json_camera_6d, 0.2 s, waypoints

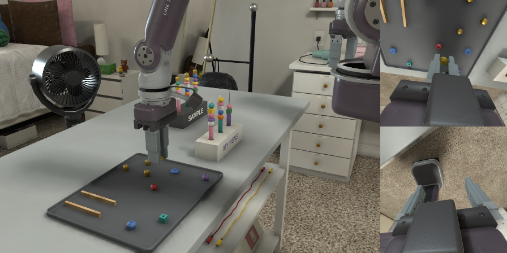R 462 -199 1104, 2 94 35, 72 -25 65, 94. L -71 63 802, 1 94 35, 47 -31 82, 19. Base. Camera 1206, -1 -94 -35
{"right": {"position": [0.462, -0.199, 1.104], "rotation": [-0.693, -0.241, 0.679, 0.720, -0.254, 0.645], "gripper": 0.094}, "left": {"position": [-0.071, 0.063, 0.802], "rotation": [-0.881, -0.155, 0.446, 0.472, -0.311, 0.825], "gripper": 0.019}, "base": [0.000, 0.000, 0.000]}

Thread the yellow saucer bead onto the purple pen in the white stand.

{"right": {"position": [0.462, -0.199, 1.104], "rotation": [-0.693, -0.241, 0.679, 0.720, -0.253, 0.646], "gripper": 0.094}, "left": {"position": [-0.048, 0.022, 0.827], "rotation": [-0.881, -0.152, 0.448, 0.473, -0.316, 0.823], "gripper": 0.017}, "base": [0.000, 0.000, 0.000]}
